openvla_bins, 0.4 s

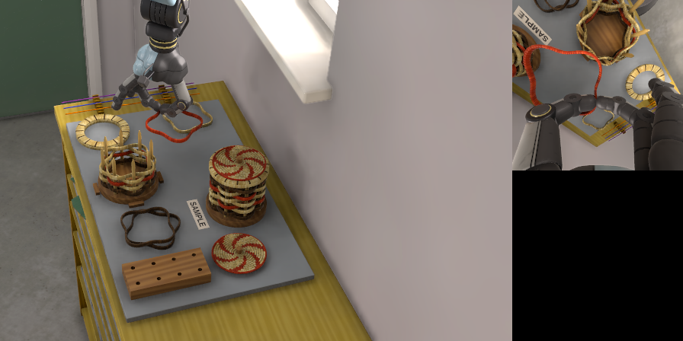R -223 -140 1906, -12 74 66, -91 -35 23, 0, tips 0 -14 158, 30 96 176, 0 7 159, -30 95 176. Base. Camera 1315, 7 -76 -65

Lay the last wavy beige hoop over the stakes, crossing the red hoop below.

63 142 97 124 119 117 0 128 128 128 128 128 128 128 128 128 128 128 128 128 128 128
